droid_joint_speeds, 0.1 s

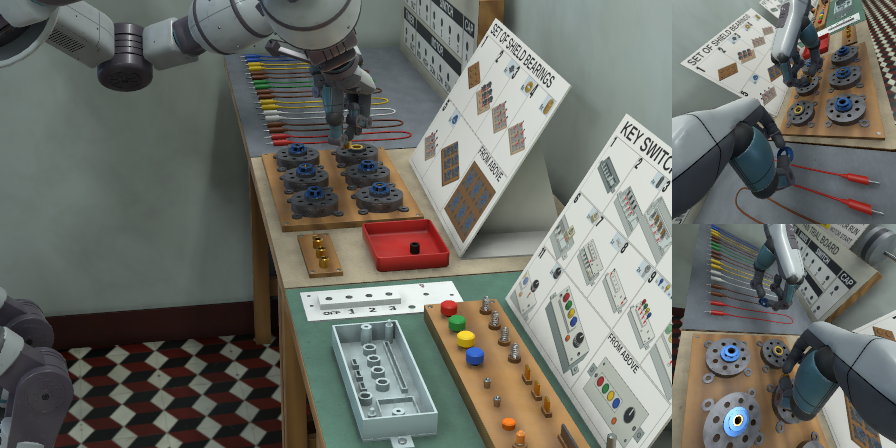R joints -29 128 38 120 65 -26 44, 666 -188 58, -1 0 -100, 80 60 -1, 1, tips 24 42 133, 27 71 135, 9 56 79. L joints 77 26 -40 101 65 -83 -18, 728 5 62, 0 0 -100, -37 93 0, 6, tips 24 -38 134, 27 -74 136, 8 -55 83. Torso joints 392. Base. Camera -85 -1876 707, 36 84 -40, 92 -40 -1

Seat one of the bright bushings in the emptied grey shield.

[-0.28, 0.34, 0.30, -0.21, -0.22, -0.17, 0.55, 1.00, 0.000, 0.000, 0.000, 0.000, 0.000, 0.000, 0.000, 0.000, 0.000, 0.00, 0.00, 0.00, 0.01, -0.01, 0.00, 0.01, 1.00, 0.000, 0.000, 0.000, 0.000, 0.000, 0.000, 0.000, 0.000, 0.000, 0.000, 0.000, 0.000, 0.00]
